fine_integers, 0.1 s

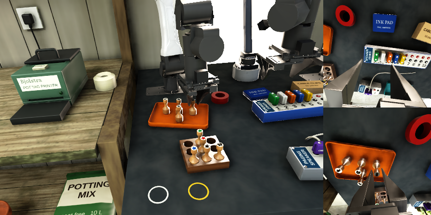R 250 -254 50, 12 4 -99, -14 99 2, 23. L 268 -28 121, -2 2 -100, 1 100 2, 75. Camera 808 -351 369, -86 1 -51, 5 100 -7
25042,-25384,4976,-2079,30113,452,2349,26825,-2814,12104,-211,-31241,-321,7500

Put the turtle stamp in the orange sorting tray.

24978,-25396,5018,-2079,30113,452,2348,26812,-2825,12099,-219,-31240,-323,7500
